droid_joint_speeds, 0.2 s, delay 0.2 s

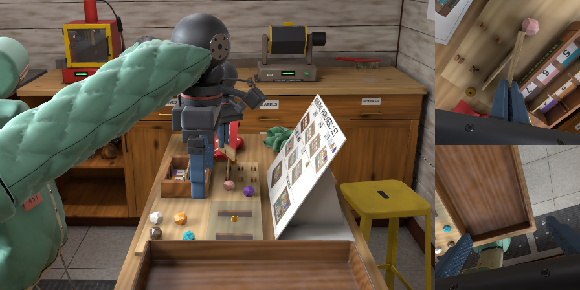R joints 130 62 -98 107 -63 110 -131, 631 -377 315, 0 0 -100, 0 -100 0, 110. L joints 135 63 -121 124 111 -88 -5, 600 318 124, 1 1 -100, -87 -49 -1, 3. Torso joints 468. Camera 730 -1106 628, -10 94 -34, 100 10 -1

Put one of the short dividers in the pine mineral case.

[-0.01, 0.01, 0.00, 0.01, -0.01, -0.01, 0.00, 0.00, 0.15, -0.04, -0.06, 0.28, 0.10, 0.10, 1.57, 1.00, 0.008]
